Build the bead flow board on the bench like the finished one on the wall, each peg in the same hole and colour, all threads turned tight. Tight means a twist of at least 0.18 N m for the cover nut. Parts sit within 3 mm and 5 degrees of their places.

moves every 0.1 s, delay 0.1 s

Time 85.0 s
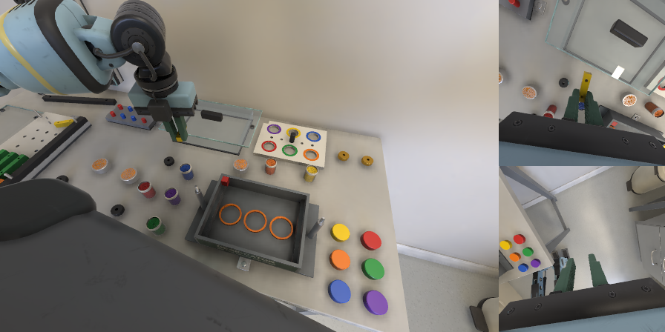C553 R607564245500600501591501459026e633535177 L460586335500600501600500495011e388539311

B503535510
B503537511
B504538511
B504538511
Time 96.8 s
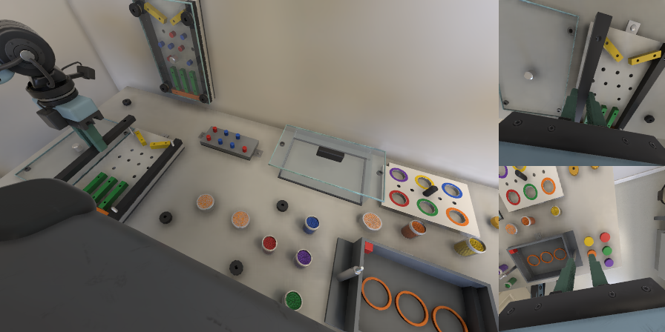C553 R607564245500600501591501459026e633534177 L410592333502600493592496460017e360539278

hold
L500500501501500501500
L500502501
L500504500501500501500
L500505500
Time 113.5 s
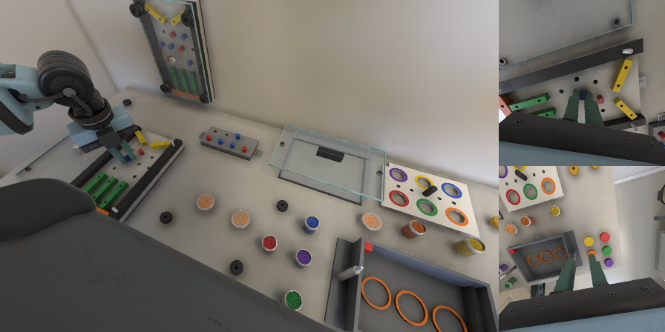C553 R607564245500600501591501459026e633535177 L423602332500600501580499560019e363541284

hold
L500495500
L500486500
L503476501
L509469504500498500500
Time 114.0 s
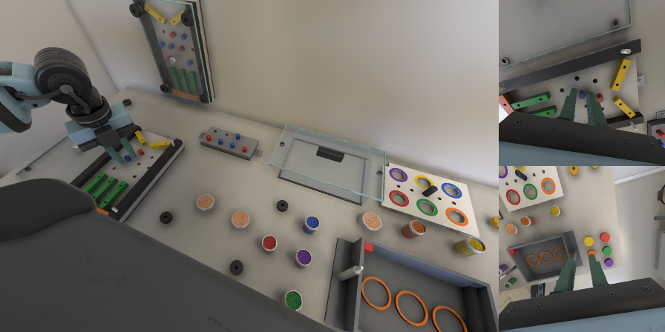C553 R607564245500600501591501459026e633535177 L423599332500600501580499560020e363540284

L521471508500495500500
L535479513500494500500
L544489517500494501500e529499541
L547496518500493500500e533497540
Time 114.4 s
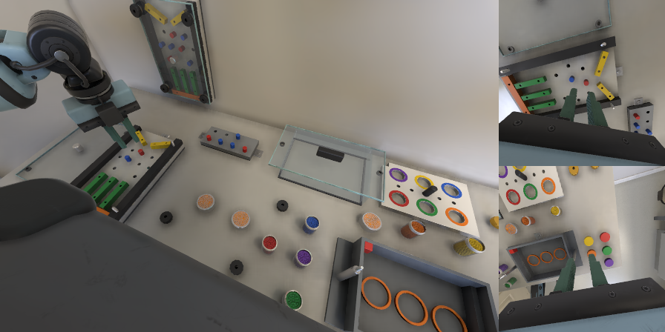C553 R607564245500600501591501459026e633535177 L430589334501600502577498563020e368540292

L547499518500492500500
L547501518500493500500
L548501518500493500500
L547501518500493500500
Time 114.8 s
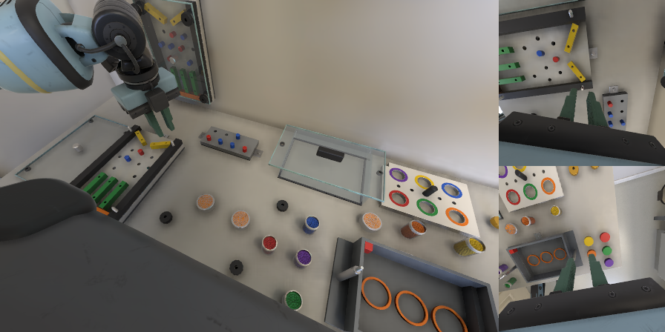C553 R607564245500600501591500459026e633535177 L452587343500600501569499572020e384539308

L541503516500495500500
L533508513500496499500
L522512508500497499500
L510514503
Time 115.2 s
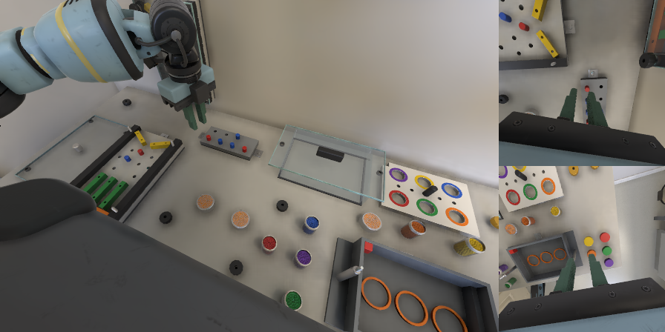C553 R607564245500600501591501459026e633535177 L470588349500600500563500578020e400541318

L503512501
L500506500501500500500
Le500496500
hold
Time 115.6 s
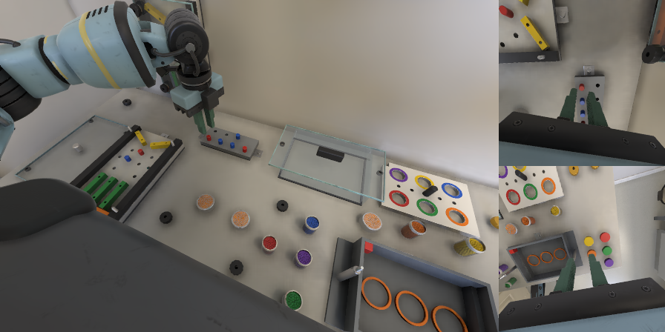C553 R607564245500600501591501459026e633535177 L473593350500600501562499578020e403543319

hold
hold
L499511500500501500500
L500521500
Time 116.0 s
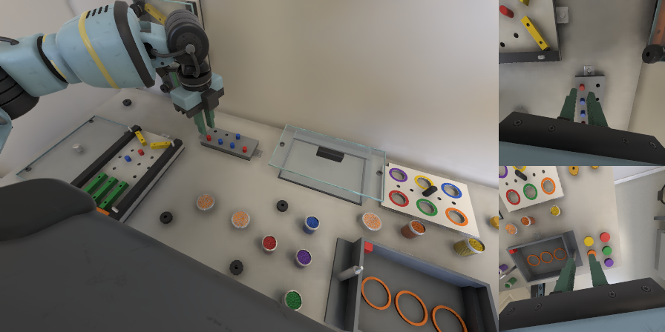C553 R607564245500600501591501459026e633535177 L473593350500600501562499578020e402542319

L500523500500501500500
L500517501
L500509500
hold
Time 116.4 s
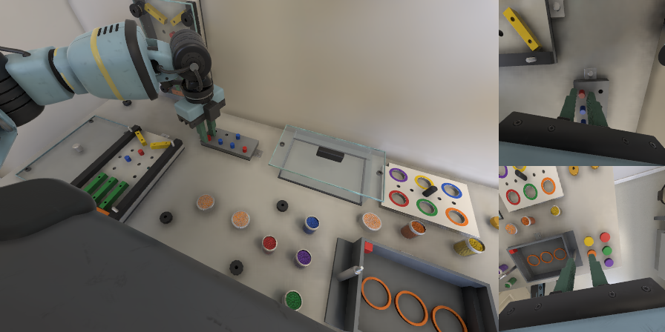C553 R607564245500600501591501459026e633535177 L473601350500600501563499577020e402545319

L500500500
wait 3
L500500500500500500487
hold
hold
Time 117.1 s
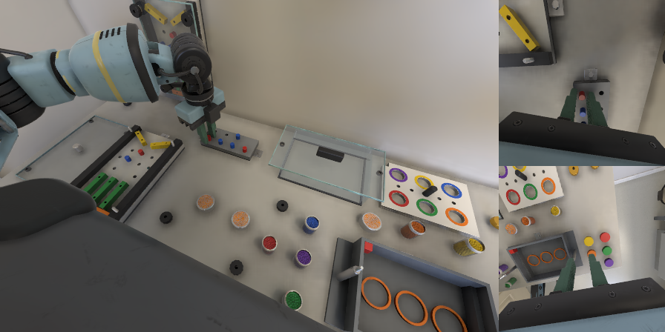C553 R607564245500600501591501459026e633535177 L473602350500600501563499577012e402545319

hold
L500495500
L500485500
L498473500
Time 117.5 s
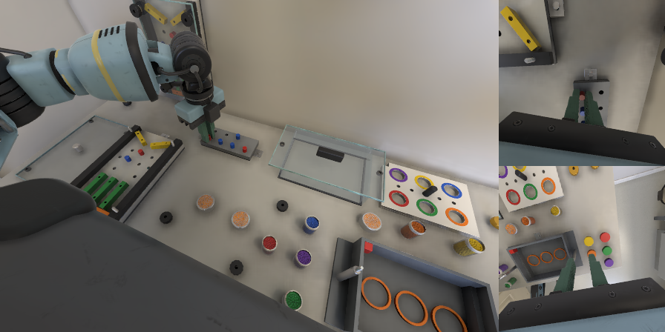C553 R607564245500600501591501459026e633535177 L473601350500600501563499577011e402545319

L495463498500498500500
L484463493500496500500
L468473485499495500500
L456485480499494500500
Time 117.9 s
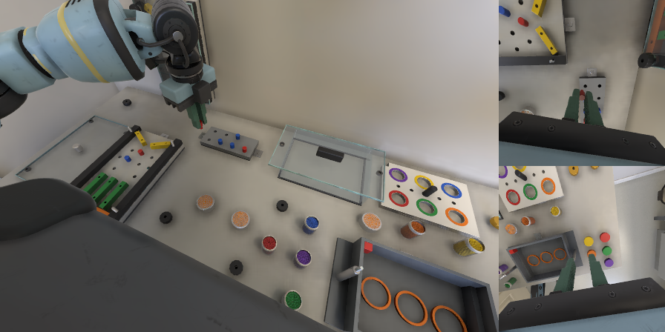C553 R607564245500600501591501459026e632535177 L468586348500600502560498580011e399540318

L451494478500494500500
L450499478500494500500
L450500477499493500500
L451500477499493501500
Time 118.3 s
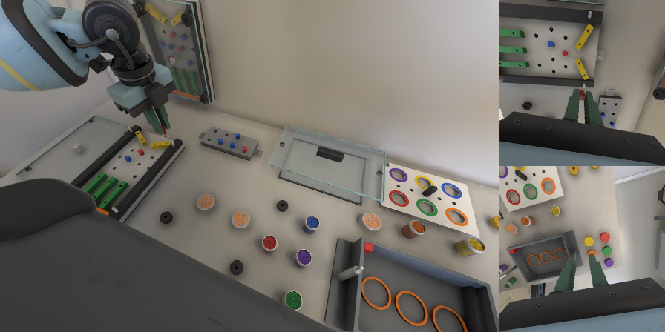C553 R607564245500600501591501459026e633535177 L447584339501600502553498585011e381539306

L451500478500493501500
L451503479500494500500
L452507479499494500500
L461515482499495500500
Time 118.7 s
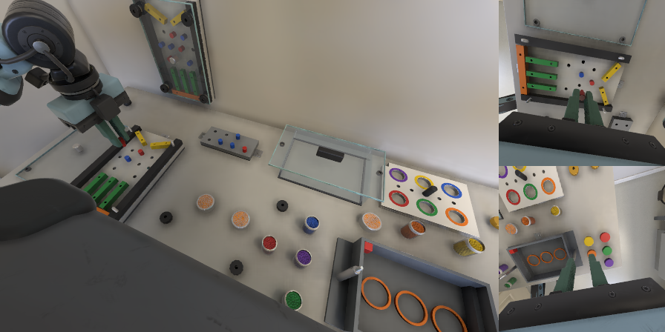C553 R607564245500600501591501459026e633535177 L426585330500600502544498590011e365539287

L476525489500496500500e487502473
L489528495e494503487
L496523499e497503497
L499514500
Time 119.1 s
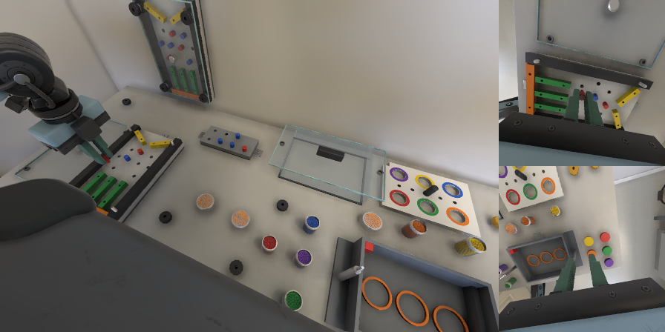C553 R607564245500600501591501459026e633535177 L416594325500600501540499592011e359539274

hold
L500502500
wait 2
L500501500
L500502500499500501500
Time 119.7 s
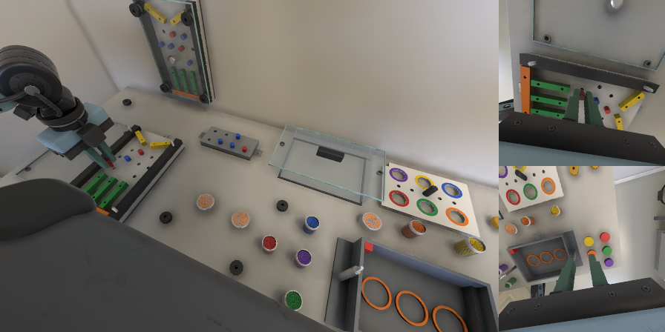C553 R607564245500600501591501459026e633535177 L416597325500600501540499592011e358539274

L501504500
L501504501
L500504500
L500505500
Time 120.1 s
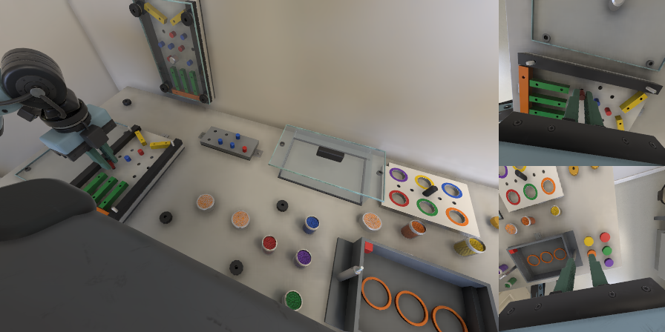C553 R607564245500600501591501459026e633535177 L417598326499600500540500592011e359539275

L500505500
L500505500
L499505500
L500505500
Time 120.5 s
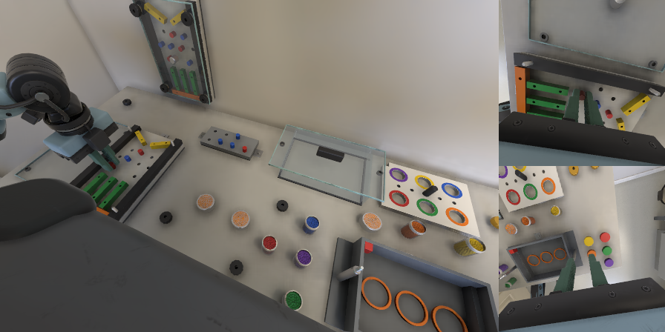C553 R607564245500600501591501459026e633535177 L417600326499600501540500592011e359540276

L500503500
L500502500
hold
hold
L500500500
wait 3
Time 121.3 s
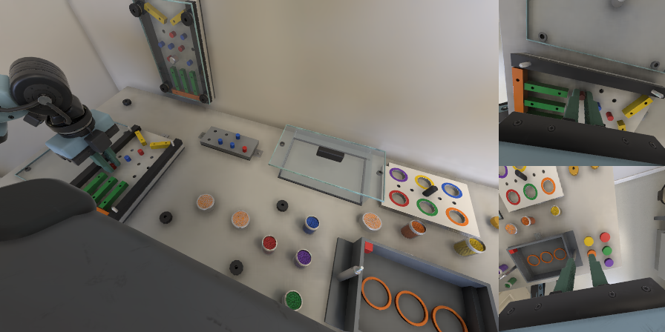C553 R607564245500600501591501459026e633535177 L416601326499600501540500592011e359540276

L500500500500500500510
L500500500500500500509
hold
hold
L500496500
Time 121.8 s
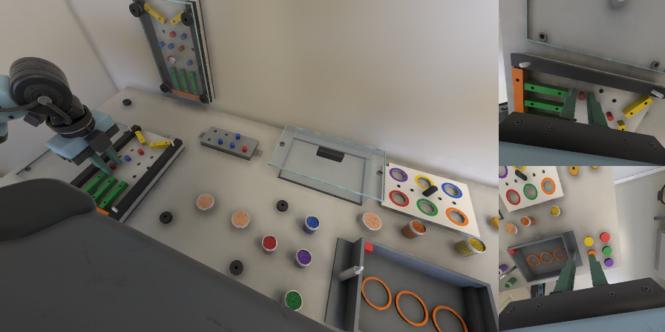C553 R607564245500600501591501459026e633535177 L416602326499600501540500592020e359540276

L500487500
L504477501
L514469504
L527469507
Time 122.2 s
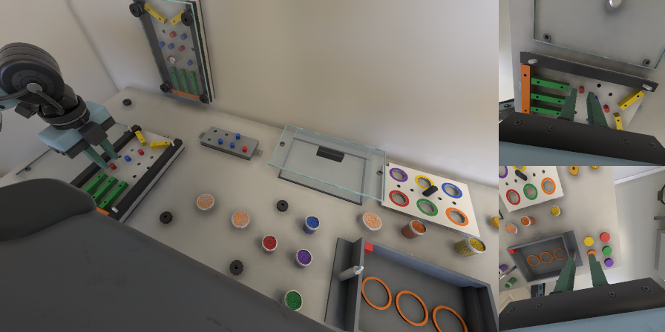C553 R607564245500600501591501459026e633535177 L418595326499600501540500592020e359539276

L541479510
L551491513
L555497514
L555499514e537499546
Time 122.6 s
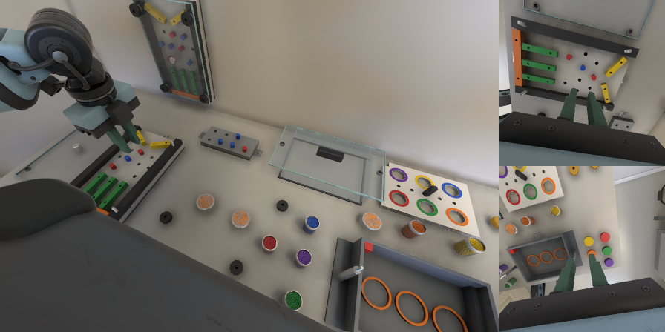C553 R607564245500600501591501459026e633535177 L436587330499600501540500592020e367539291

L555500513
L555500514501500499500
L555501514
L555501513
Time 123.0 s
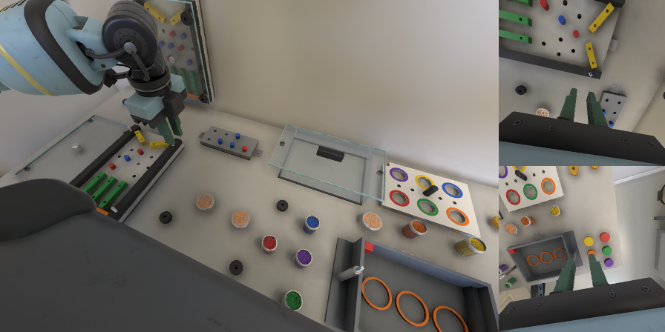C553 R607564245500600501591500459026e633535177 L460586336500600501540499592020e385539309

L555500513
L552502513
L545506511
L533510508
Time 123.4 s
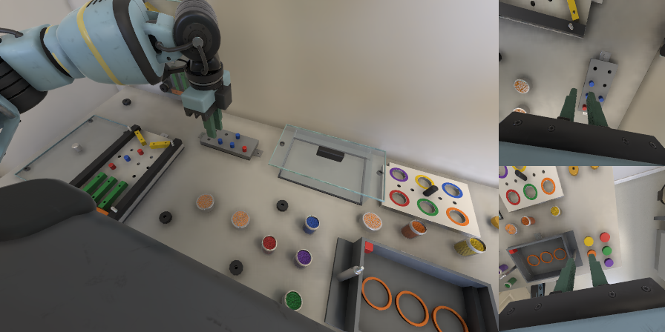C553 R607564245500600501591500459026e633535177 L480587341500600501540500592020e406540321

L517514505e517503505
L505514502e504503501
L500508500
hold
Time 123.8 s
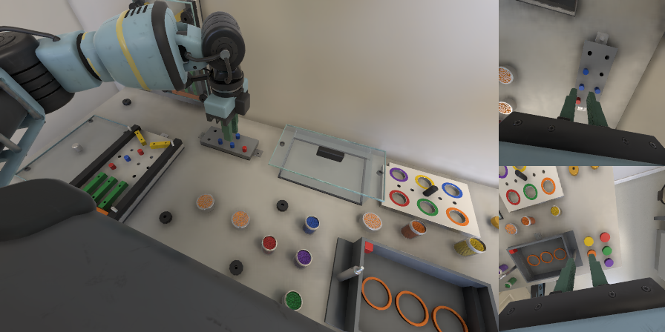C553 R607564245500600501591501459026e633535177 L489592343500600501540499592020e415542324

L500500500
hold
L500504500
L500514500500501500500
L500522500
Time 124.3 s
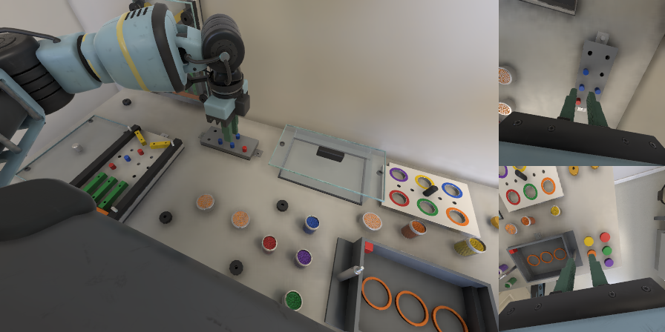C553 R607564245500600501591501459026e633535177 L489593343500600501540499592020e415542324

L500521500500501500500
L500515500
hold
L500502500
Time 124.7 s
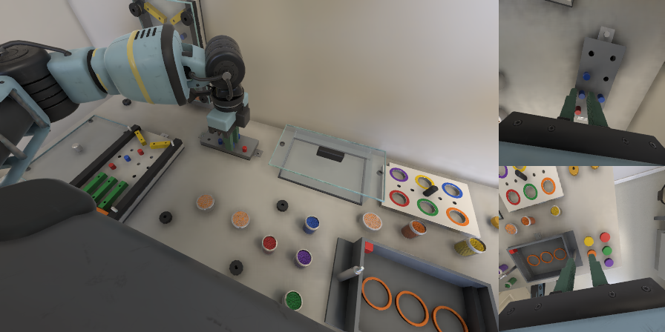C553 R607564245500600501591501459026e633535177 L489601343500600501541499591020e415546323

hold
hold
L500500500500500500487
hold
hold
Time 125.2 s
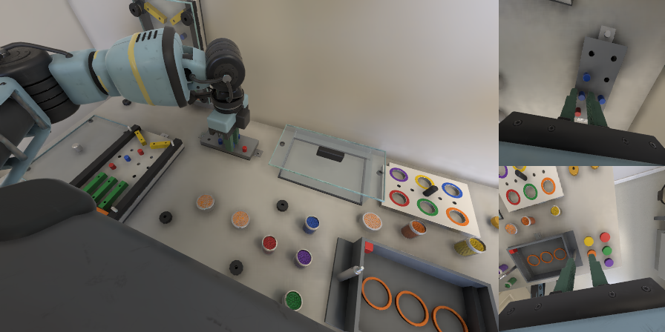C553 R607564245500600501591501459026e633535177 L489602343500600501541499591012e415546323

hold
L500496500
L500486500
L499475500
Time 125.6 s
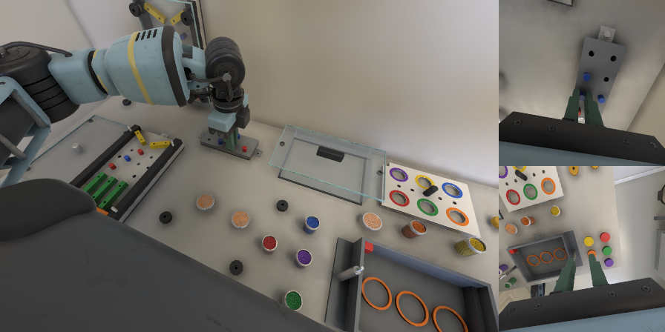C553 R607564245500600501591501459026e633535177 L489601343500600501541499591011e415546323

L495465498
L486462494
L470471487e470485490
L456483481
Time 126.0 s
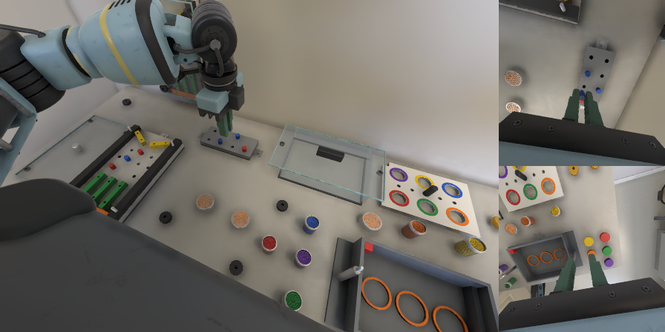C553 R607564245500600501591501459026e633535177 L485586341501600501541499591011e412541323

L450493479
L449499479499499500500
L449501479
L449500478
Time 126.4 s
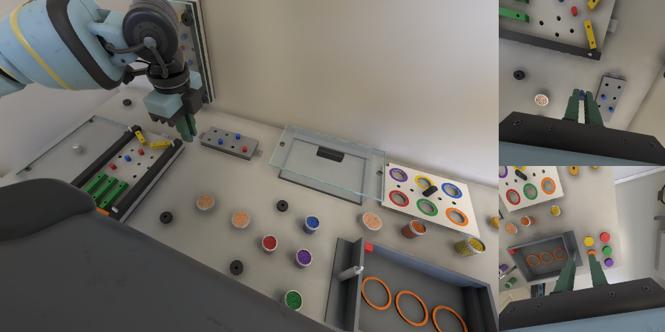C553 R607564245500600501591501459026e633535177 L467584334501600501541498591011e393539314

L449500478
L450502479
L451505480
L457512482
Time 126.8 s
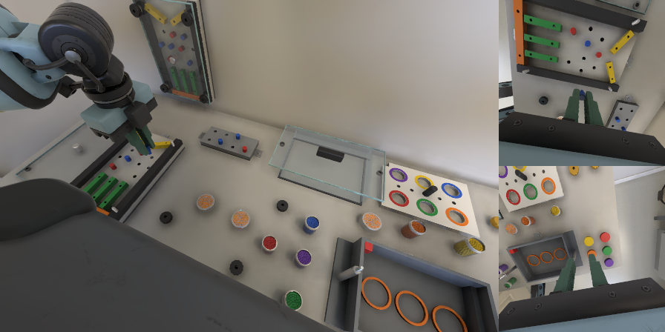C553 R607564245500600501591501459026e633535177 L442585324501600501540499591011e373539298

L471523488500499501500
L485528494
L495525498
L499517500
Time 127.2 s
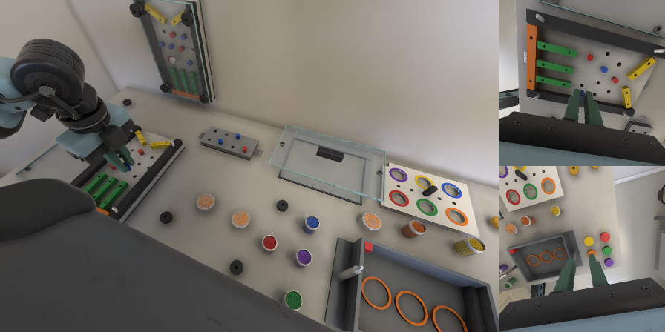C553 R607564245500600501591501459026e633535177 L431593319500600501540499592011e363540284

L500508500
hold
hold
L500501500
L501502500
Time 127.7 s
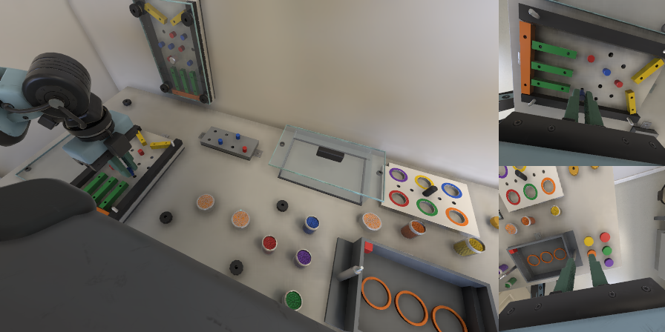C553 R607564245500600501591501459026e633535177 L431597319500600501540499592011e363540284

L501504500
L500504501
L500505501
L500505500500500499500
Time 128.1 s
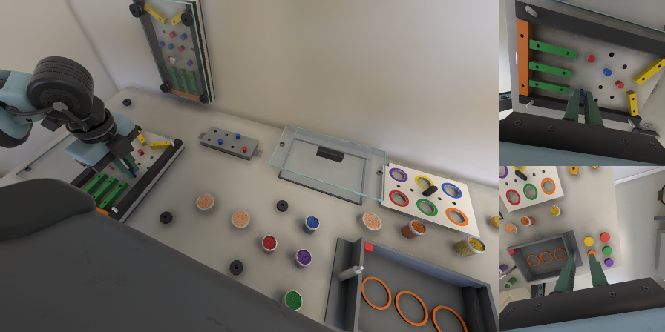C553 R607564245500600501591501459026e633535177 L431598319500600501540499592011e363540284

L500505500
L500505500
L500505500
L500505500
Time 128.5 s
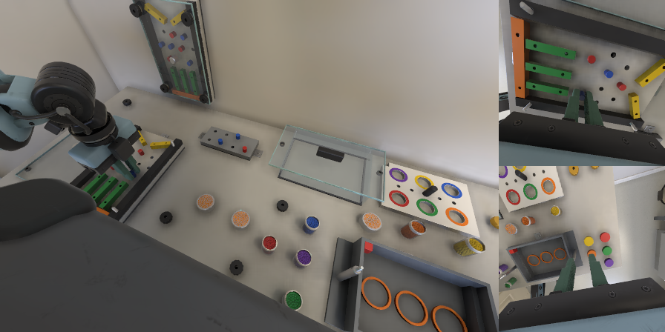C553 R607564245500600501591501459026e633535177 L431601319500600501540499592011e363540284

L500504500
L500502500
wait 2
L500501500500500500510
L500501500500500500509
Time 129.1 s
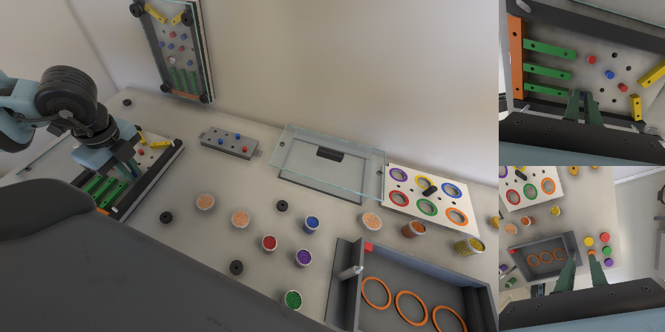C553 R607564245500600501591501459026e633535177 L431602319500600501540499592011e363541284

hold
hold
L500496500
L500487500
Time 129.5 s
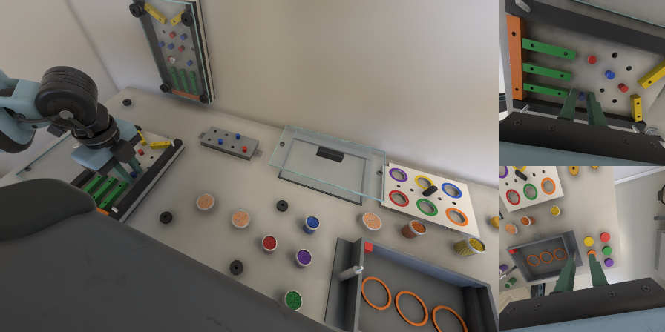C553 R607564245500600501591501459026e633535177 L431602319500600501540499592020e363541284

L503477501
L511469503
L522469507
L536478512e525498539
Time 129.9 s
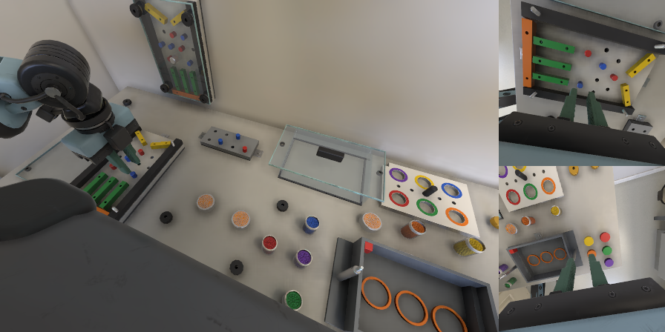C553 R607564245500600501591501459026e633535177 L434591320501600501540499592020e364540286

L547489515
L551496516
L552500516
L552500516
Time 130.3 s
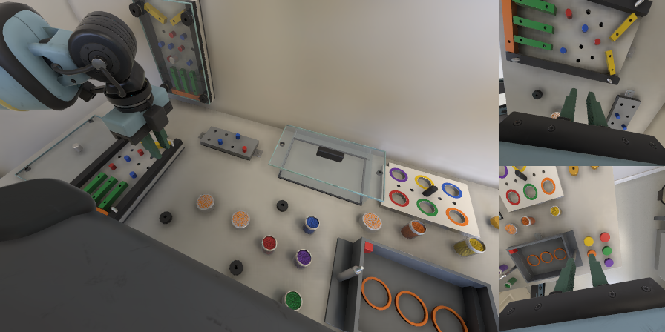C553 R607564245500600501591501459026e633535177 L454587326500600501540499592020e378539303

L552500516
L551500516e547498528
L551500516e548497524
L551501516e550498521
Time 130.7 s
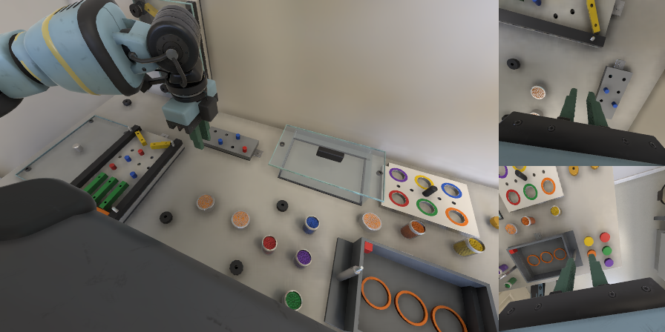C553 R607564246500600501591500459026e633535177 L476587333500600501539499592020e399540318

L548503515
L540506513
L529510509
L515515505
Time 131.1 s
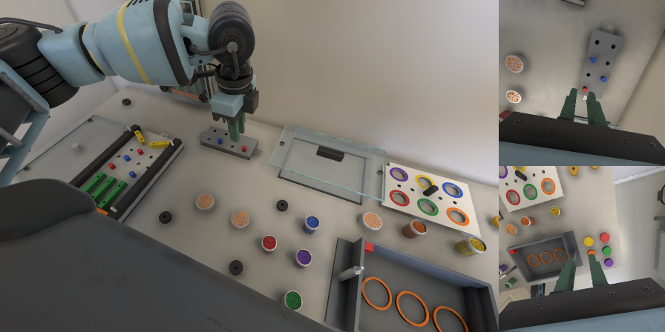C553 R607564245500600501591501459026e633534177 L494587338500600500540499592020e418539324

L505513501
L500507500
L499502500
hold
